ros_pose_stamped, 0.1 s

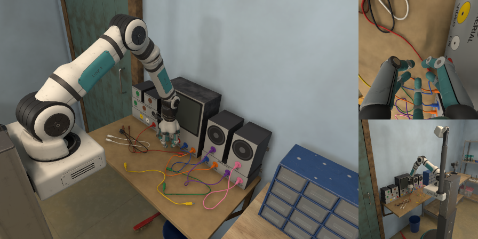R 594 35 77, 0 -1 -100, 59 -81 1, 36, tips 0 -26 147, 24 -8 146, 15 21 147, -16 21 147, -25 -8 146. Base. Camera -96 -623 853, 63 55 -55, 69 -72 7
pose: {position: {x: 0.5940, y: 0.0349, z: 0.0767}, orientation: {x: 0.950, y: 0.311, z: 0.001, w: 0.004}}
gripper: {position: 0.0363}
thumb: {thumb_x: 0.0000, thumb_y: -0.0260, thumb_z: 0.1467}
index: {index_x: 0.0244, index_y: -0.0083, index_z: 0.1462}
middle: {middle_x: 0.0153, middle_y: 0.0214, middle_z: 0.1466}
ring: {ring_x: -0.0158, ring_y: 0.0209, ring_z: 0.1470}
little: {little_x: -0.0247, little_y: -0.0080, little_z: 0.1462}
base: {forward: 0.0000, left: 0.0000, turn_left: 0.000}

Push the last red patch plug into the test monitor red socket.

pose: {position: {x: 0.5937, y: 0.0349, z: 0.0859}, orientation: {x: 0.950, y: 0.311, z: -0.001, w: 0.003}}
gripper: {position: 0.0362}
index: {index_x: 0.0247, index_y: -0.0082, index_z: 0.1463}
middle: {middle_x: 0.0151, middle_y: 0.0214, middle_z: 0.1467}
ring: {ring_x: -0.0156, ring_y: 0.0208, ring_z: 0.1470}
little: {little_x: -0.0249, little_y: -0.0085, little_z: 0.1458}
